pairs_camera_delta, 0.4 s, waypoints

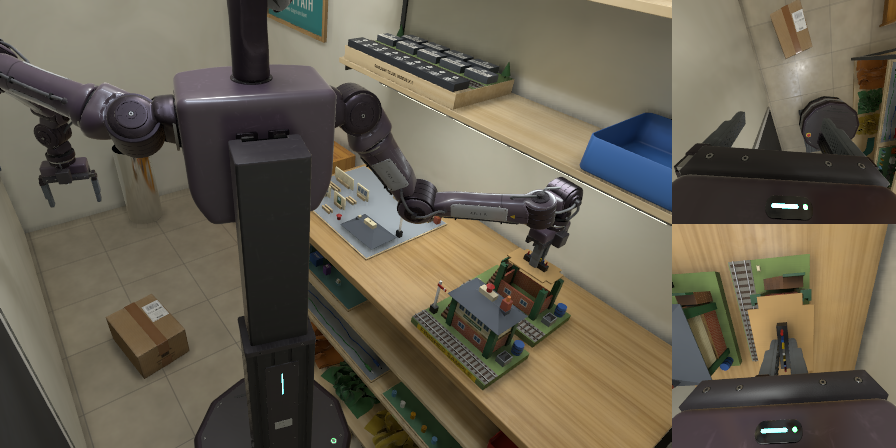R 531 97 1231, -5 81 59, 80 -32 50, 13. L -743 -70 1329, -5 81 59, 95 -14 28, 110. Base. Camera 941, 5 -80 -59

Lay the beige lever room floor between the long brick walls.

R: position x=-1 y=+6 z=+5 rotation rx=+0.1 ry=+0.0 rz=+0.0 grip=-13 | L: position x=+0 y=+0 z=-1 rotation rx=+0.1 ry=+0.0 rz=+0.0 | base forward=+0 left=+0 turn_left=+0.0
